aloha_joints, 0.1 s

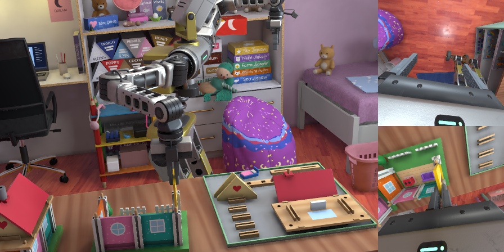R joints 80 118 -84 85 -85 88 -139, 161 -669 999, 0 -1 -100, 96 28 0, 5. L joints -5 118 15 100 119 -93 16, 363 420 1151, 0 0 -100, 0 -100 0, 110. Torso joints 439. Base. Camera 518 -1765 1608, -25 90 -36, 97 24 -6
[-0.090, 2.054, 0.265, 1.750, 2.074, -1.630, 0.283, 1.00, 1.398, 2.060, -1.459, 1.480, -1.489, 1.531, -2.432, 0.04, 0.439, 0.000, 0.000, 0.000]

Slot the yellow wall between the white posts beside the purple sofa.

[-0.090, 2.054, 0.265, 1.750, 2.074, -1.630, 0.283, 1.00, 1.396, 2.048, -1.558, 1.474, -1.477, 1.436, -2.435, 0.00, 0.439, 0.000, 0.000, 0.000]
